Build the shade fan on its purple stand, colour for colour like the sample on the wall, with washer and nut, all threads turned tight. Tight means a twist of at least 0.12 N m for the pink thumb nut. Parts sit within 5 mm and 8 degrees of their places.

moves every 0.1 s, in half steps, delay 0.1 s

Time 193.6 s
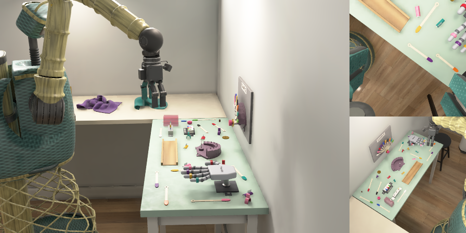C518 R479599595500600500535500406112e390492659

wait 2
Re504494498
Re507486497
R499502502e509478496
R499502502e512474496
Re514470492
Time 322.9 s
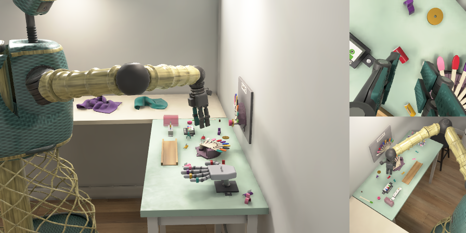C518 R531647683511599508560500420036e466570575

R506500589499396502500e542502562
R507500587499398502500e544504570
R508500585500400500500e541504570
R508500585498400499500e541504578
R511500587498398499500e541508585
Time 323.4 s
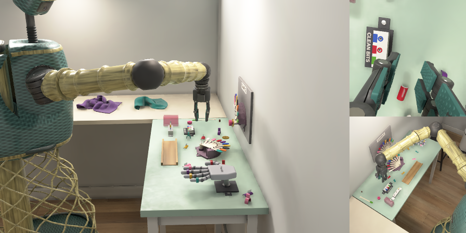C518 R533647706499599512600500502036e478571595

R514498591498396499500e542512595
R516500595498396499500e540510603
R518500599499396497500e536512608
R523500602499396497500e532514614
R525500603499398497500e529514624
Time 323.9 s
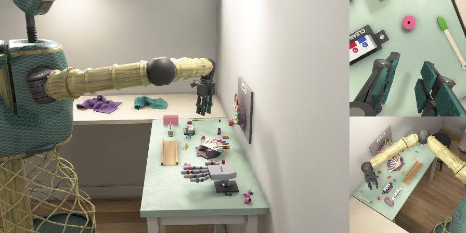C518 R538647732491599505555500583036e488574623

R529504605499404497500e522518627
R531508605499414497500e515520627
R524518579501438498500
R512526541502468497500
R505522510
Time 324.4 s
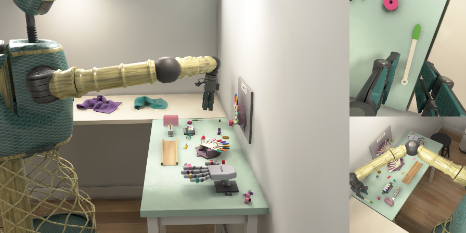C518 R544651754490600499493500600036e492579650

hold
hold
hold
R500500500500500500500
hold
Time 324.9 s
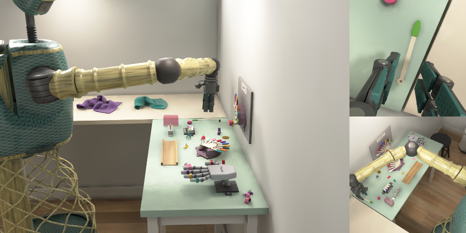C518 R545652754491600500492500600036e492579651

R500504500499500502479
R497512501498500511500
R497526501498498518500
R499544502e501536513
R500552500
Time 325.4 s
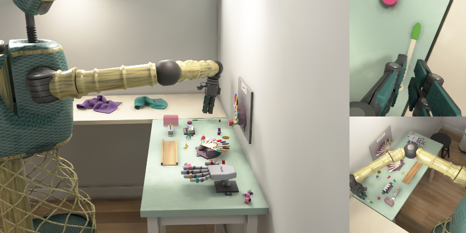C518 R545658754483599498491500600015e492584654

R497540501
R499524502
R499514502
R500510500
hold
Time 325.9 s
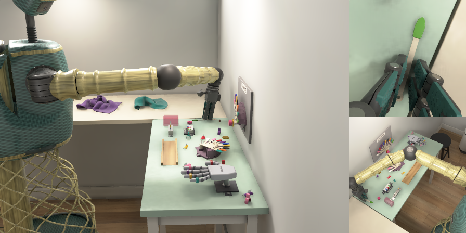C518 R544664754483599499491500600015e492587654

R500506500499500502493
hold
R500506500500500500494
hold
hold
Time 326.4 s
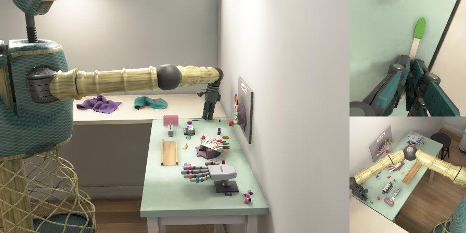C518 R544664755483599499491500600008e492587655

R500506500499500502497
hold
hold
R501488498
R499468497500502500500
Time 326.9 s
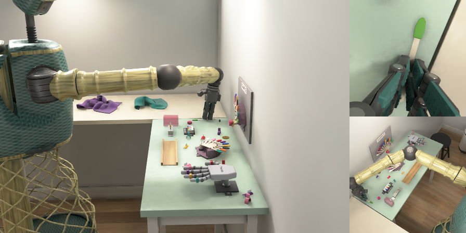C518 R544664754483598498491500600008e492587655

R496432488500510500500e499472476
R490410470500522500500
R483428433500552500500
R476462402500582500500e487470367
R476486391502598501500e479484352
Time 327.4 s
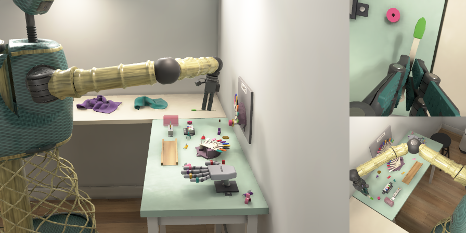C518 R541647741484599504528500596008e491577635

R477496394502602501500e472486360
R479498402501602503500e466482373
R481500410501600503500e464486388
R484500412499600502500e460484397
R485502415499600502500e457486402
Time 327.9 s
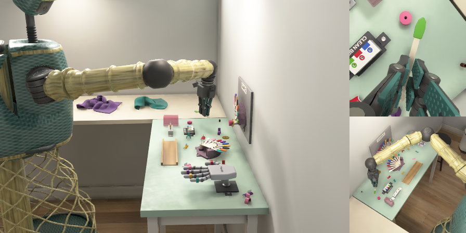C518 R536647716494598516594500534008e481573602

R486498416500600500500e458490412
R487498419500600500500e457486421
R489500420500600500500e460488432
R489500420499598502500e461494438
R489500420499598502500e462494443
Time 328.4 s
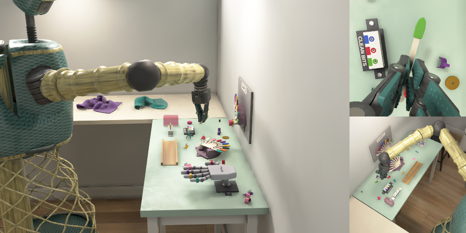C518 R532647693510598515584500445008e470570581

R490498418500600500500e464496449
R490498418500602500500e464498452
R489500415500602500500e467504455
R491500412499604502500e469508459
R492498408499604502500
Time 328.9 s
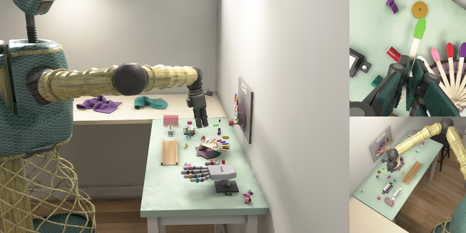C518 R530647670518598501504500400008e460571567

R491498405500604500500
R492498400500606500500e464512459
R493500399499600502500e467516463
R495500402499590502500e467516465
R495500414499576502500e470516469
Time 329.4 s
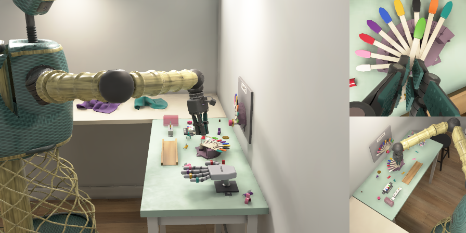C518 R528647644511599487423501436008e450574556

R495498429497558501500e475516475
R497504451497538501500
R501512479
R499512497
R499506502
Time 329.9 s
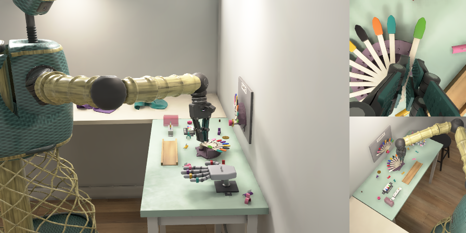C518 R527649633506599484408500462008e446577552

R499500502
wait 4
R500498500
hold
hold
hold
R510502504
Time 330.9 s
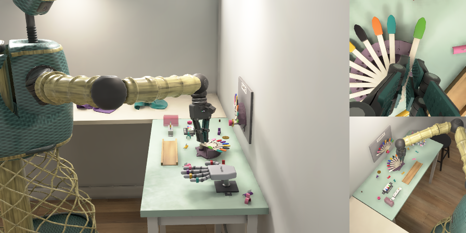C518 R527649633507598484408500462008e446577552

R517506506
R517506506
R511504505
R505504503
R502506501
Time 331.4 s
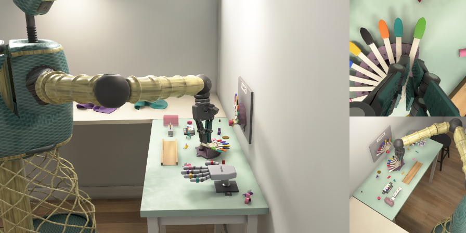C518 R531651634506598484408500462008e448576554

R498504499
hold
R499500502
R500500504
R501500503
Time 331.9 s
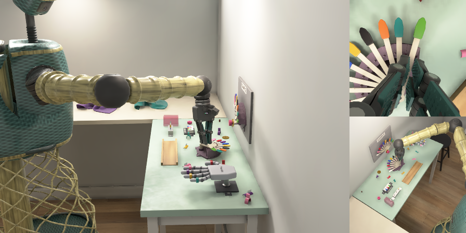C518 R531652634507598484408500462008e449576554

R501500498
R501502498
R499502497
hold
hold
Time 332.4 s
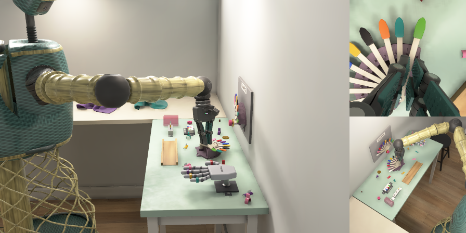C518 R531652633506599484408500462008e448576554

R499500502495502497500
R500500504492502495500
R499500506487500494500
R500502504484500495500
R499502506487500494500
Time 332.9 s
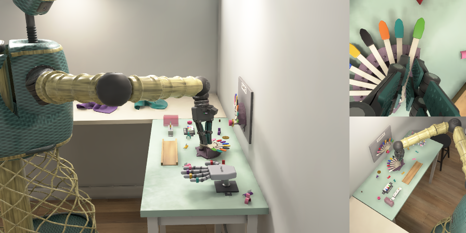C518 R531653634510596476407500462008e451574557

R499500506490500496500
R500500500
R499500497
R498502499503500499500
R497502501504500500500
